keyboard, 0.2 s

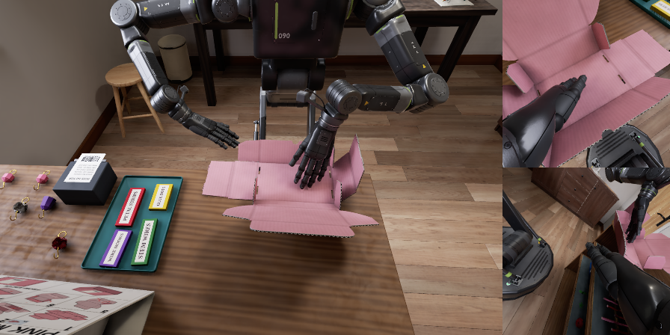R -170 694 758, 10 99 -3, 97 -11 -21, 28, tips 55 104 74, 26 143 97, 5 150 106, -18 145 97, -40 123 85. L 131 632 629, -27 85 46, 21 -41 89, 30, tips 55 -104 75, 27 -144 97, 4 -154 102, -17 -145 97, -40 -122 86. Base. Camera 1454, -3 74 67, 100 4 0

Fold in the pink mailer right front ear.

R> d34 r3 s8 L> x15
